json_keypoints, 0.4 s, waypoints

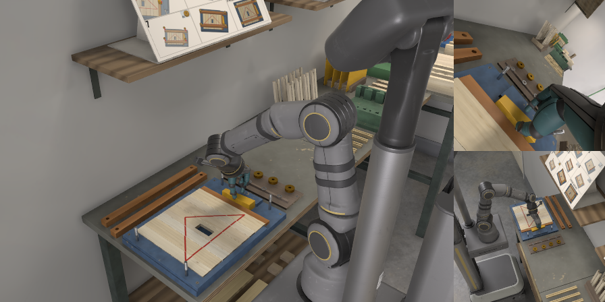R 402 -86 56, -1 5 -100, 7 -100 -5, 14, tips 13 21 104, 13 56 106, 6 38 53. Base. Camera -221 674 807, 56 -64 -53, -75 -66 -1
{"arm": {"points": [403.3, -91.4, 175.9, 401.0, -68.9, 56.8, 403.3, -103.0, 55.3], "thumb": [13.1, 20.5, 104.4], "index": [12.7, 56.4, 105.7], "middle": [5.5, 38.1, 52.9]}, "base": [0.0, 0.0, 0.000]}

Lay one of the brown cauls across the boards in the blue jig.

{"arm": {"points": [403.1, -91.3, 217.6, 400.6, -66.0, 98.6, 403.2, -105.7, 96.8], "thumb": [13.1, 17.5, 104.4], "index": [12.7, 61.6, 105.8], "middle": [5.5, 36.9, 60.6]}, "base": [0.0, 0.3, 0.000]}
